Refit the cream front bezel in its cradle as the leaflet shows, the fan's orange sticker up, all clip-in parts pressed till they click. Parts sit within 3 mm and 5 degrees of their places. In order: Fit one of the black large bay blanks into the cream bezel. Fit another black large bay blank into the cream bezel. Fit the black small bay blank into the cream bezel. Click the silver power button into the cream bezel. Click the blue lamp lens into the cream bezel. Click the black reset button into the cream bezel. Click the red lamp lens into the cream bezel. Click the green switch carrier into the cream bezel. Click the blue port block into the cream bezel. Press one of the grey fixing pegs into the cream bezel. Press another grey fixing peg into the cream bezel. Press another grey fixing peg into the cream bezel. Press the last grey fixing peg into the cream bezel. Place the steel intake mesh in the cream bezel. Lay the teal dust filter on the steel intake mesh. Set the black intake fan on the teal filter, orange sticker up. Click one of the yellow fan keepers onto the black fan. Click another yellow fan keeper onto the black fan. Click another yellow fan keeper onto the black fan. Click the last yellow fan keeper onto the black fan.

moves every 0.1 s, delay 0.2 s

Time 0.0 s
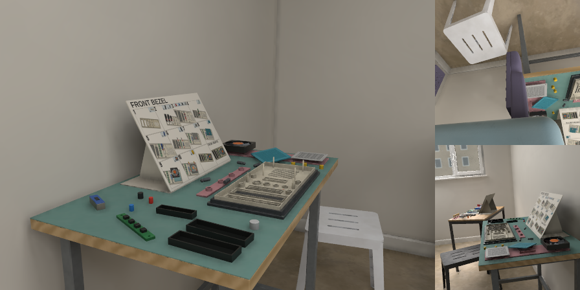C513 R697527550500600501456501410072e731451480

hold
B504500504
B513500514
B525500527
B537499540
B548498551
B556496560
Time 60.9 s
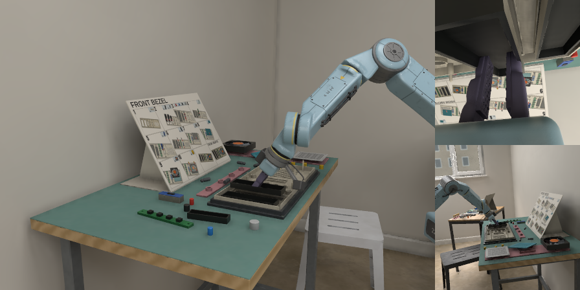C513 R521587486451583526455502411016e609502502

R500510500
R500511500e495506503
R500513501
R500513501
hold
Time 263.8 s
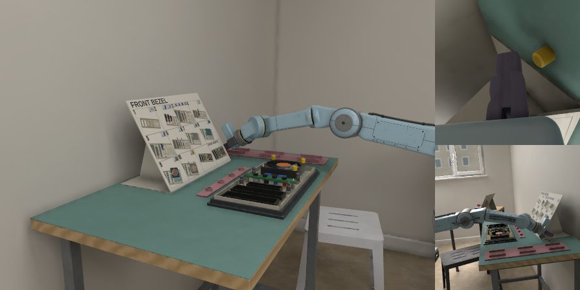C513 R497589608425553540547585477000e603551543

R513502494
R516502492499500500500
R516503491
R516503491
R516501492
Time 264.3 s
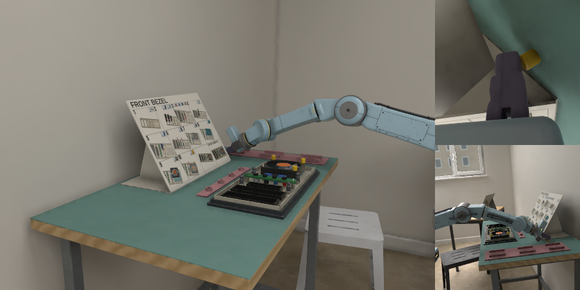C513 R502589606424552540547585477000e607539544

R516501492
R516502493
R515502492
R515502493
R513498495500501499500
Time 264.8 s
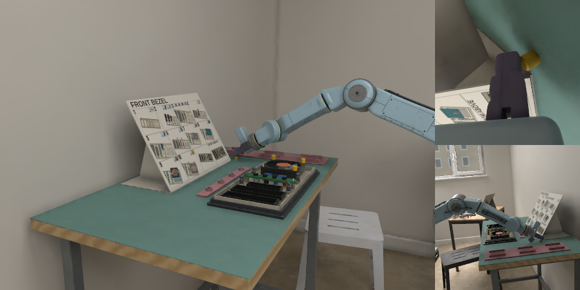C513 R511589601424552540546586477000e613527545

R509492496
R504484497
R502480500
R500487500
hold
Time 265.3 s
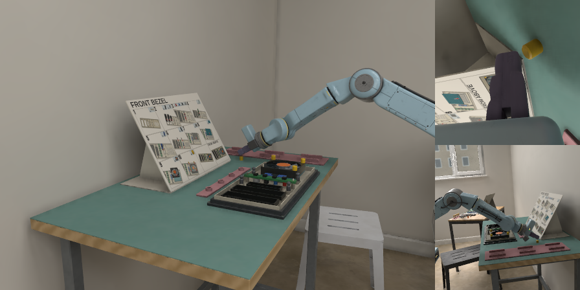C513 R517585598425552540547585477000e617518543

hold
hold
R500501500492504497510
R501502499485508493507
R501502498479510492500e483504482
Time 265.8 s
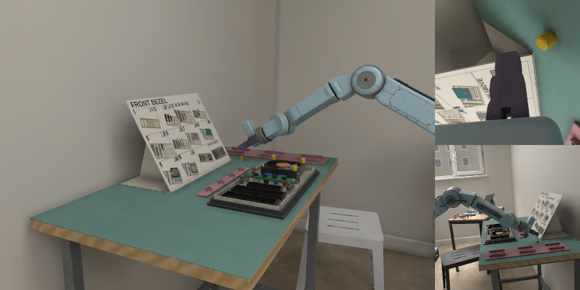C513 R517583598427556540548583471001e617517542

R501502497475511492500
R500501496473510493504
R501500496473510494507
R501501497473510495500
R500501496474510497504
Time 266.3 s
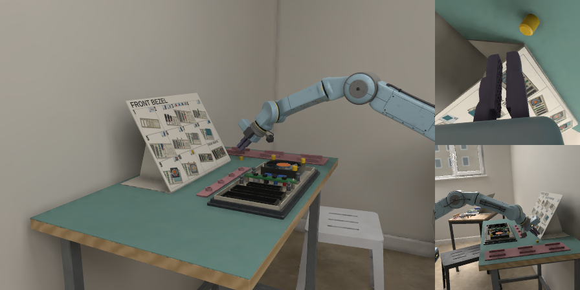C513 R517584597440577523548558434008e610521537

R500500497475510499500
R500499497476511501505
R499499497479512502500
R498498498482514503505
R498498499485518502500
